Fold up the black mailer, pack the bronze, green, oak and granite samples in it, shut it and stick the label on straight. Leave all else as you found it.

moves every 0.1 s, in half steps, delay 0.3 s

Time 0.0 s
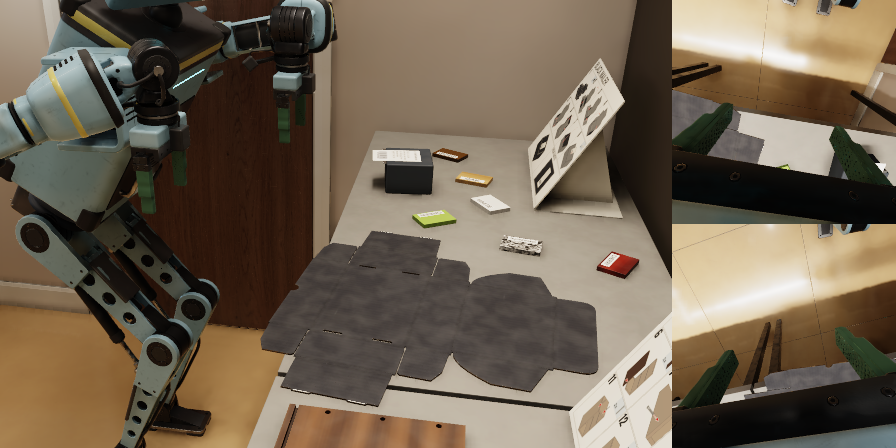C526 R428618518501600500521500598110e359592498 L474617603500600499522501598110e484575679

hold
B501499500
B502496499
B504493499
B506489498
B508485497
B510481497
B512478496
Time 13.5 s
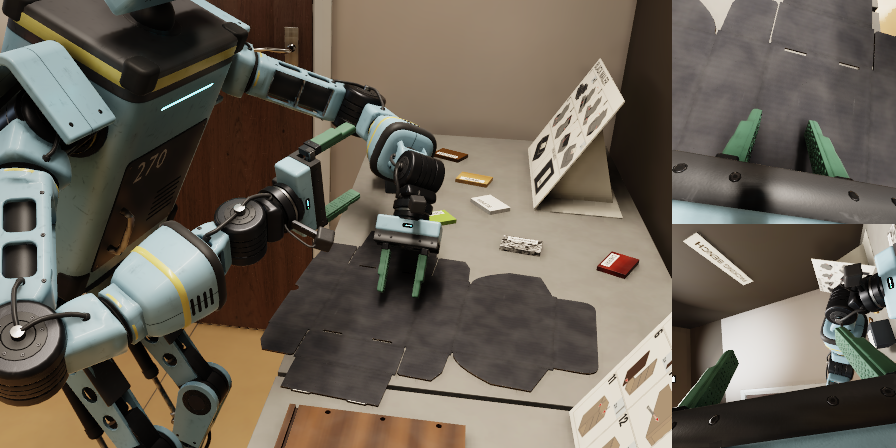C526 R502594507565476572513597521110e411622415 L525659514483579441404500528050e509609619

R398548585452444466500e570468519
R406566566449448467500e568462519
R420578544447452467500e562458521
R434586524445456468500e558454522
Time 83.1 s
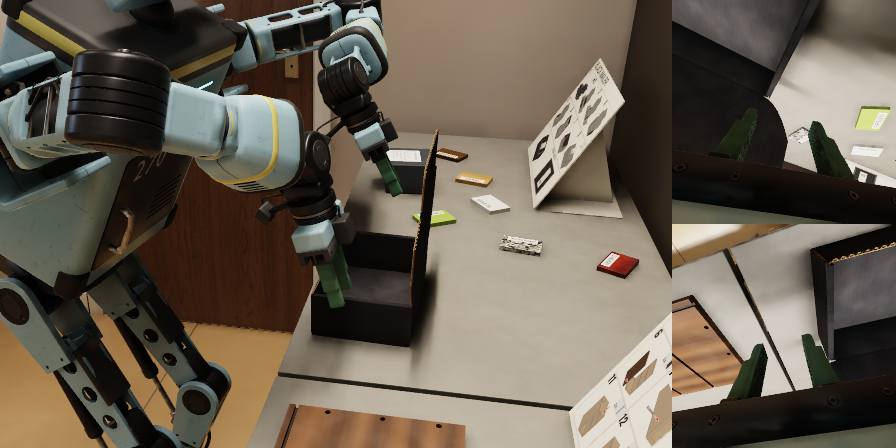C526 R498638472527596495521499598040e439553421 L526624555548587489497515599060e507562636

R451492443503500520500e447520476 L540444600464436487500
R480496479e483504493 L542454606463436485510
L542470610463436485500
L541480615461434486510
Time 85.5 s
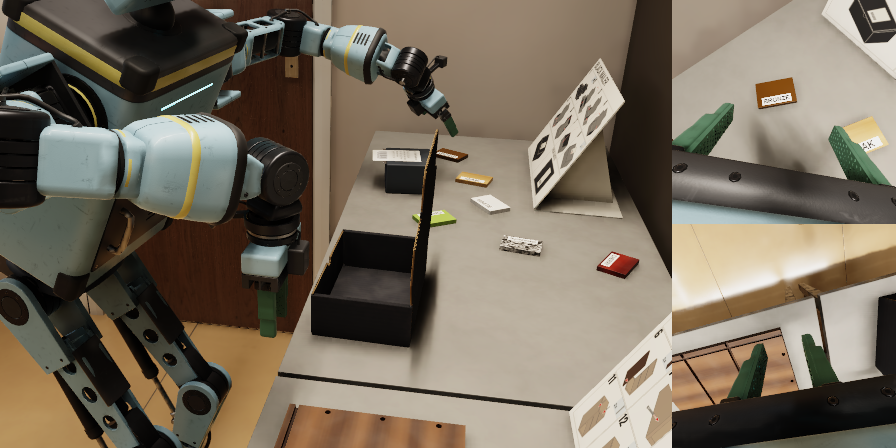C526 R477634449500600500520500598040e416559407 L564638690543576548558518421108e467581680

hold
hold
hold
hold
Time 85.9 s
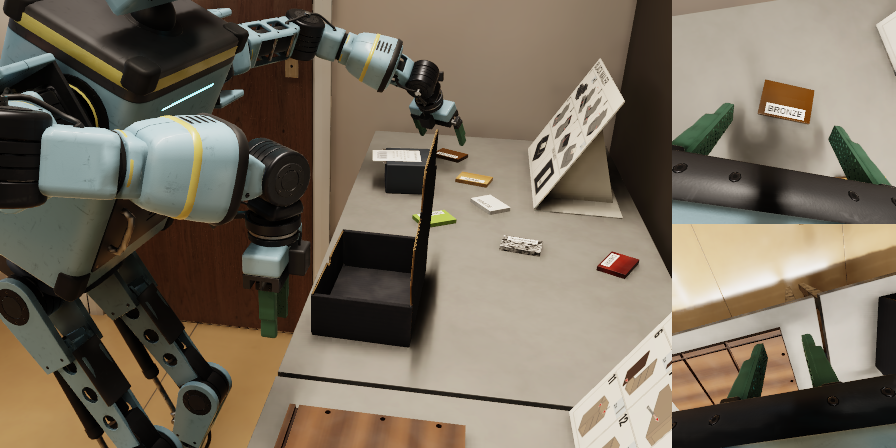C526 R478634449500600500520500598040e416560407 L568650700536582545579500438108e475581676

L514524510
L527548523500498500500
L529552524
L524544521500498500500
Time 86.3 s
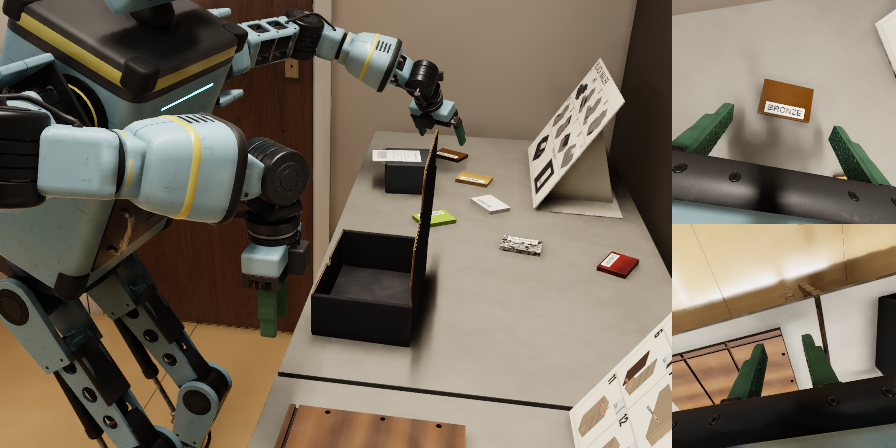C526 R478634449500600500520500598040e416560407 L568650699536582545579500438108e475581676

L517536520
L512528517
L508516510
hold
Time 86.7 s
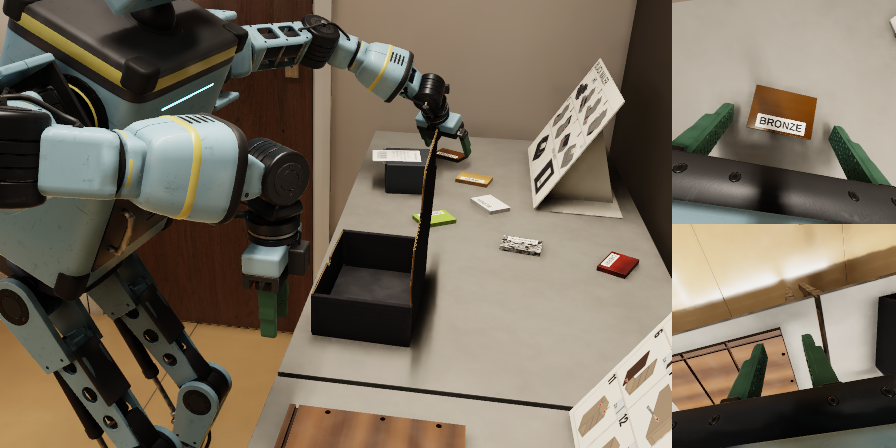C526 R478634449500600500520500598040e416560407 L574661704535582545580500439108e485584669

hold
L499500498500500500460
L500500500500500500460
L500500500500500500460
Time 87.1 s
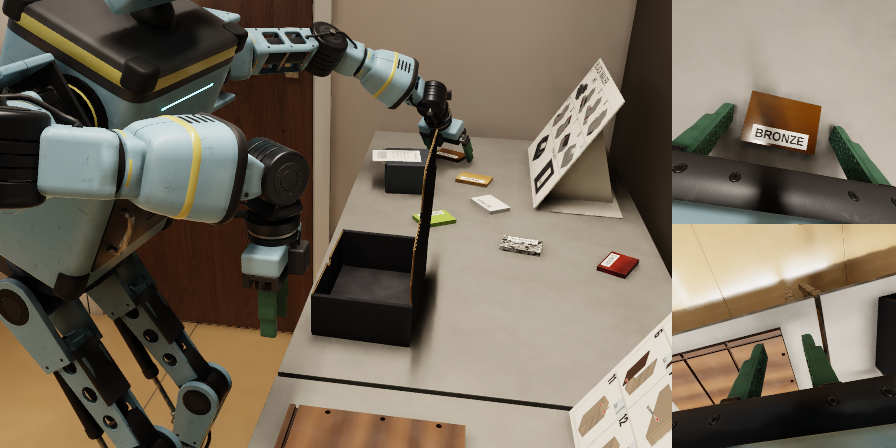C526 R478634449500600500520500598040e416560407 L576665707535582546580500439108e488587666

L500500500500500500460
L500500500500500500490
L500500500500500500490
L500500500500500500490
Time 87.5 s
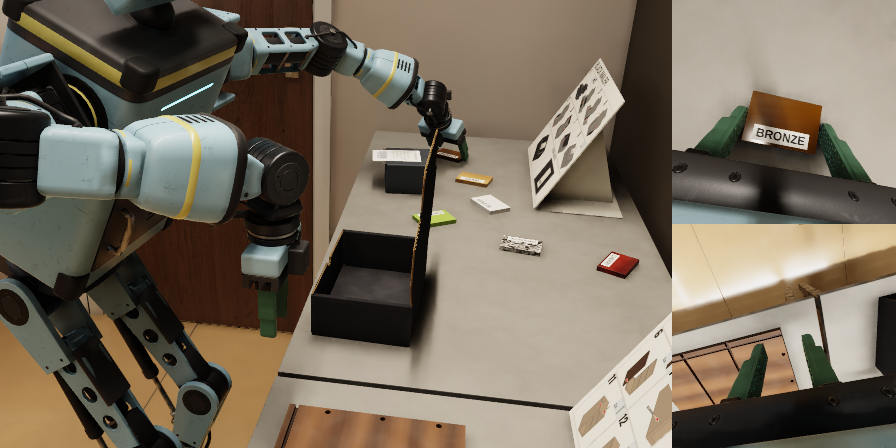C526 R478634449500600500520500598040e416560407 L576664707535582546580500439080e488587666

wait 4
L496448499
L485398499500498500500
L462380500500494500500
L441392495500492500500
L429404478498490501500
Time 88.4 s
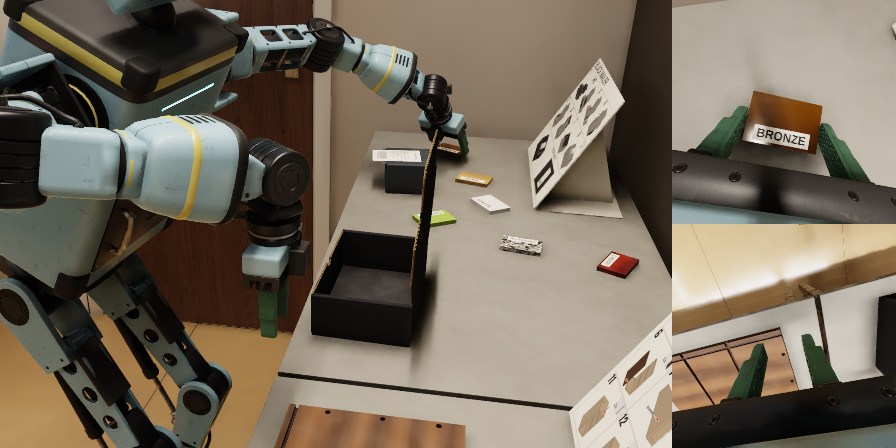C526 R478634449500600500520500598040e416560407 L575657706535582546580500440079e486585668

L424416456498490501500
L426430432500492500500
L429442414500492500500
L436456404501492502500
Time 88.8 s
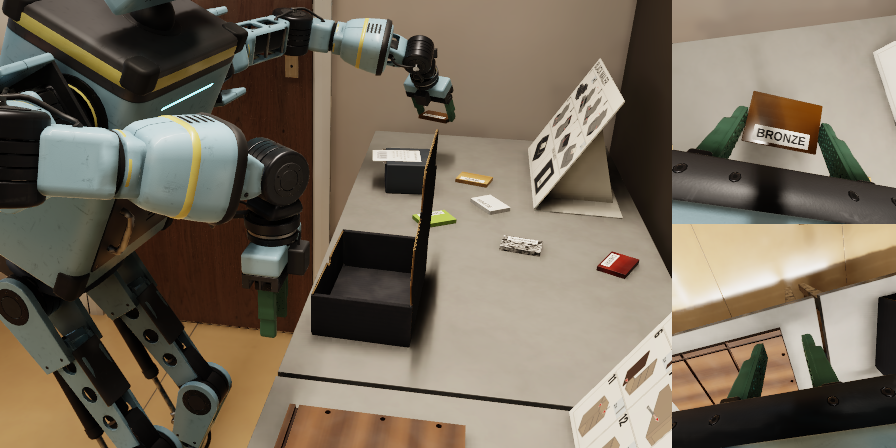C526 R477634449500600500520500598040e416560407 L562634703532582547583499444079e470580679

L441466395501492502500
L446474390501492504500
L450480384499494504500
L455484380499494503500
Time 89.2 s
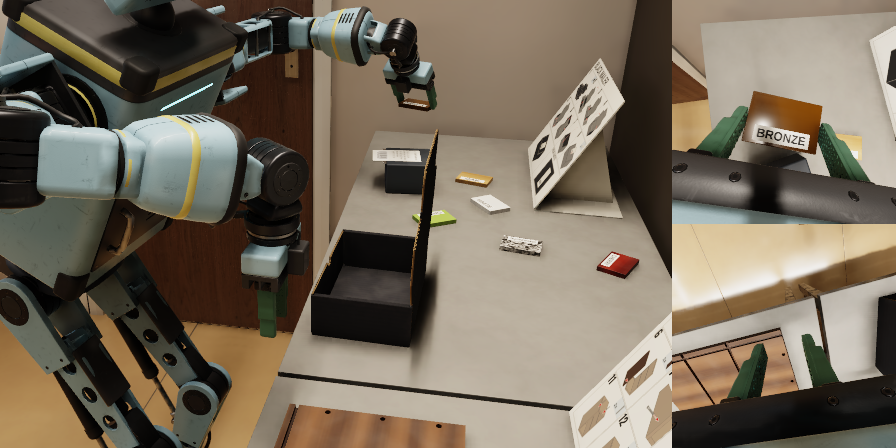C526 R477634449500600500520500598040e416560407 L547623684530582549586500449079e458581684

L459488379501494502500
Re498500501 L464490377501494504500e566474469
Re498500501 L467494378499494504500e575466460
L469494377499494503500e582462449
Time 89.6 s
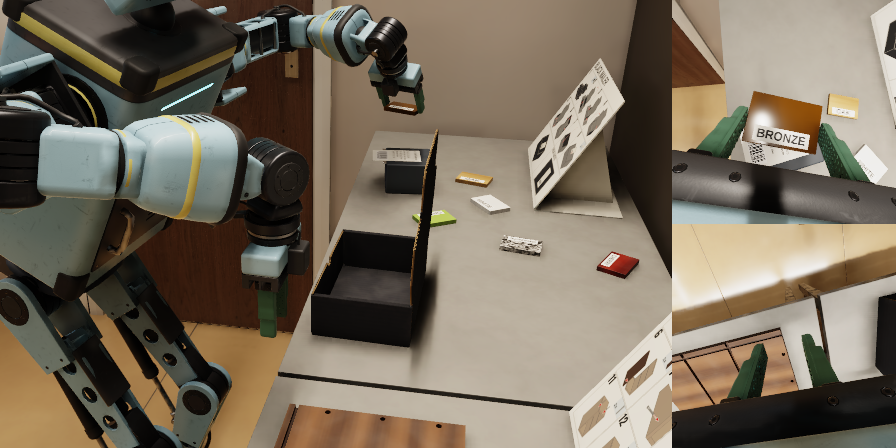C526 R477634449500600500520500598040e416560407 L536619659526582551588501453079e463580682

L471498377501494502500e586464437
L473500372501494502500e591456420
L476502373e586440405
L478502374499494503500e577426391
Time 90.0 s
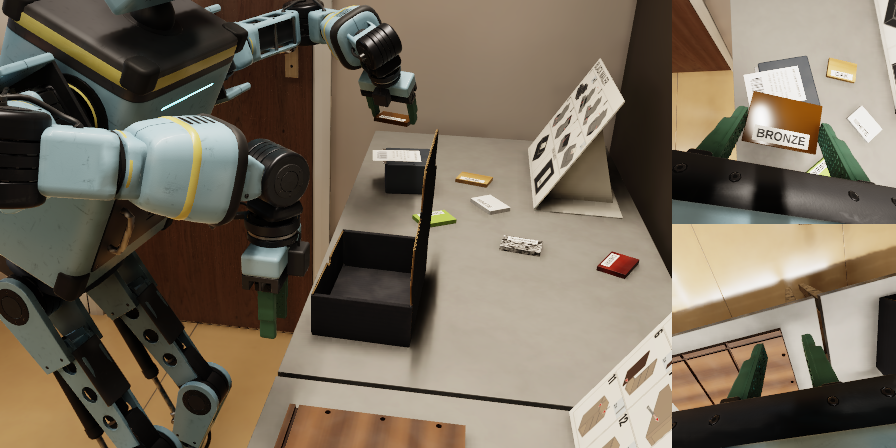C526 R478634449500600500520500598040e416560407 L529617633523582552590503456079e478574674

L479504376499492503500e567426380
L481508376501494502500e559438368
L483510375501494502500e547450364
L484514372498492501500e535462361
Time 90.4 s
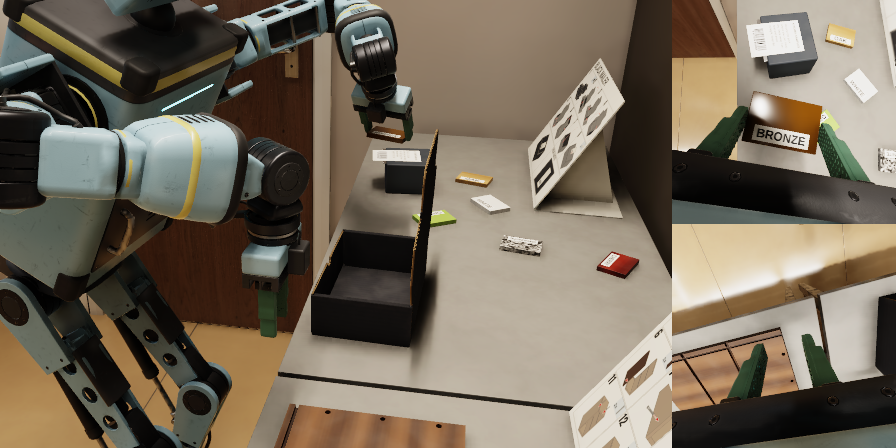C526 R478634449500600500520500598040e416560407 L524618605519583553592504460079e497561654

L487516374497492499500e527484368
L488520377499494498500e516490366
L488526377499492498500e506496367
L490530379499490498500e500516371
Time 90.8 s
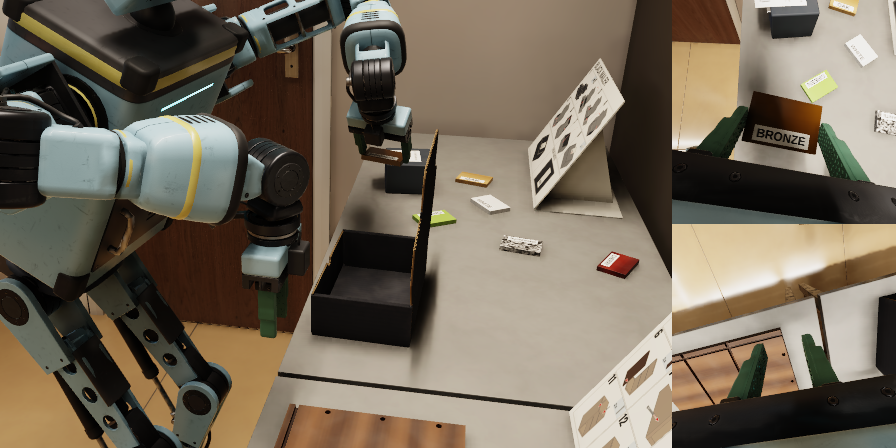C526 R478634449500600500520500598040e416560407 L521621578516582554594505465079e508550624

L491540381499490498500e497536379
L496550387498490494500
L496564396499490492500
L496586421500492494500
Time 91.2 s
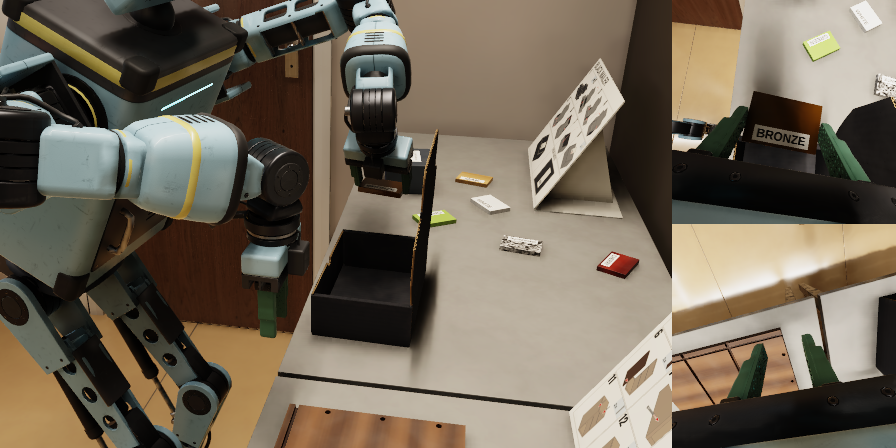C526 R477634449500600500520500598040e416559407 L518627551512582556596505472079e510551595

L497606448499494496500
L500608477
L501600496499500498500
L501576502
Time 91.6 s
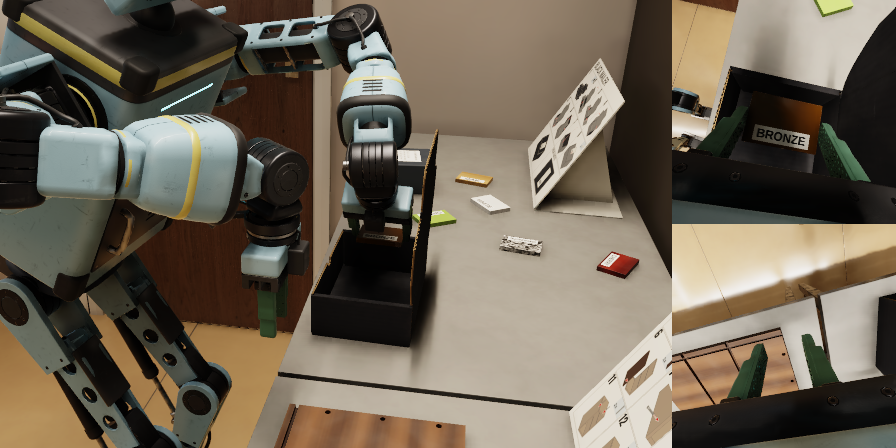C526 R477634449500600500520500598040e416560407 L517643531511582557598501479079e507563572

L501552502500500500514
L500526500
L500510500
hold
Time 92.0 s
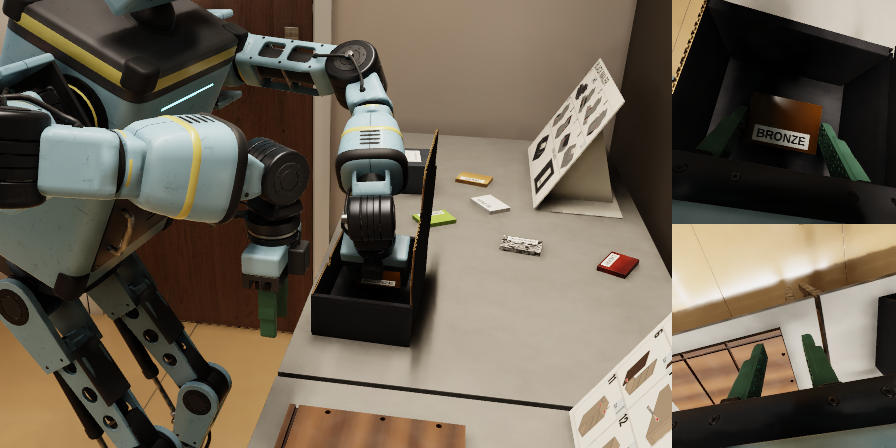C526 R478634449500600500520500598040e416560407 L517662529511582557598500480079e506578565

hold
hold
L501452502
L501404504
L502388512498504501500
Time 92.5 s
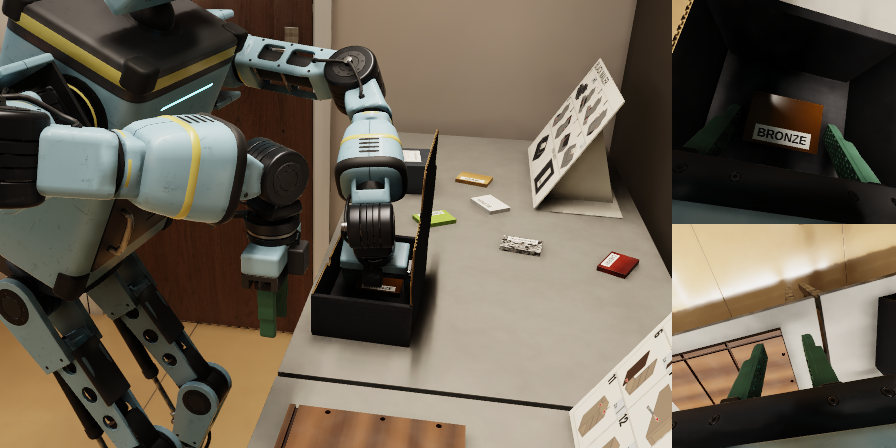C526 R477634449500600500520500598040e416560407 L517664529511582557598500480093e505580564

R500500500 L503398528495510504497
L506436561491524510500
L508480592488534515500
L510504609487538517500
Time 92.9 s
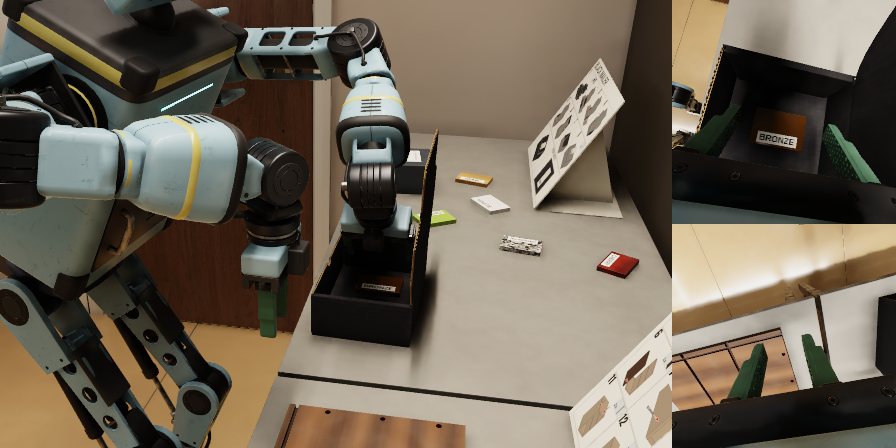C526 R477634449500600500520500598040e416560407 L517645531513583555597500477092e507569569

L510510611487536517500
L514514609487534517500
L520516607486534515497
L528518607484534516500
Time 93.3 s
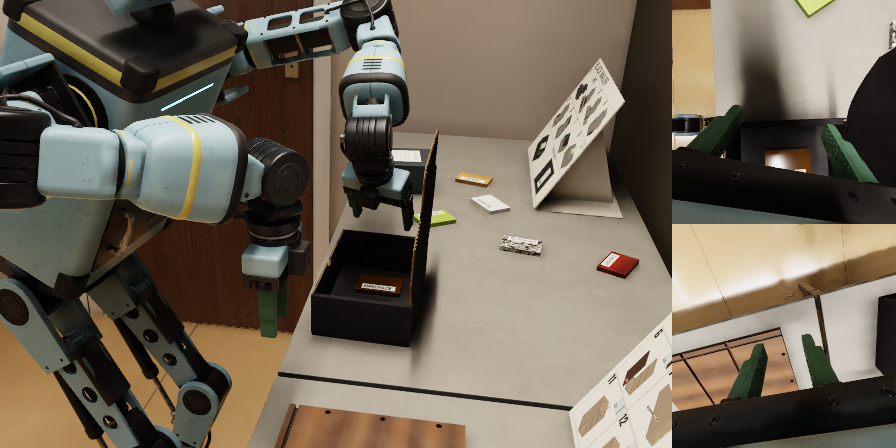C526 R478634449500600500520500598040e416560407 L519641551517589543588506453090e512559593

L537516602485532518500
L545514596485530518500
L554514591482530517500
L565514586480532517500e453542598
